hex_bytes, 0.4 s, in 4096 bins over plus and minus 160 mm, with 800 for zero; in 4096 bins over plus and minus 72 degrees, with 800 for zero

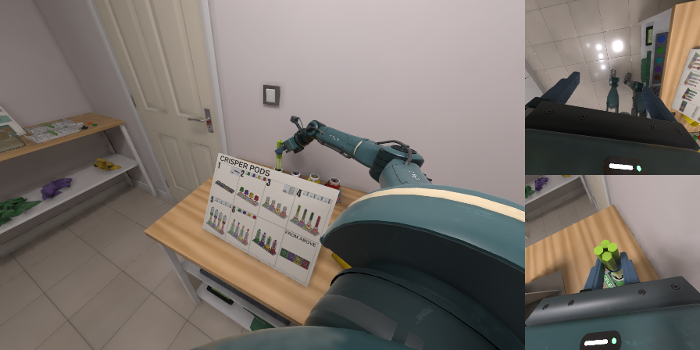R 82 382 729, -57 65 50, 66 0 75, 28. L -469 186 92, 0 100 0, 75 0 66, 110. Base. Head -41 36. Camera 571, 0 59 81, 100 0 0

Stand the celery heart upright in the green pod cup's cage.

78A806883800800800CBA800800800800800800000800800800800800
